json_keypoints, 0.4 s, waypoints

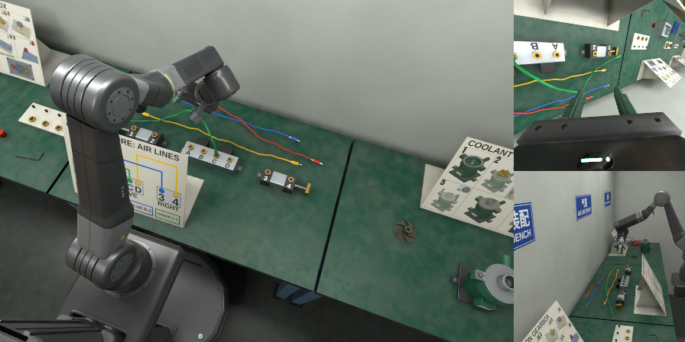R 564 17 259, 6 65 -76, -16 76 63, 52. Base. Camera 36 -381 1088, 42 12 -90, 33 -94 3
{"arm": {"points": [556.6, -60.9, 350.3, 569.4, -10.5, 236.3, 558.0, 44.2, 282.0]}, "base": [0.0, 0.0, 0.000]}

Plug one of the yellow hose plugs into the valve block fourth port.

{"arm": {"points": [590.2, 30.4, 327.0, 576.0, 89.7, 217.6, 612.5, 134.4, 260.8]}, "base": [0.1, 0.2, 0.000]}
